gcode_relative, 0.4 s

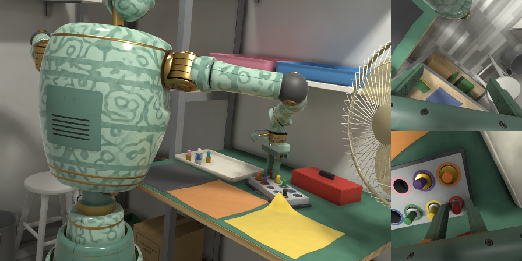R 371 -498 54, 0 1 -100, 76 65 1, 31. L 341 169 233, 0 0 -100, 0 100 0, 110. Base. Camera -1096 -669 519, 93 30 -22, 33 -94 8

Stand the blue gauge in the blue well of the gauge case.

T1 G91 G1 X-0.5 Y-0.5 Z10.5 A0.0 B0.0 C0.0 S30.7
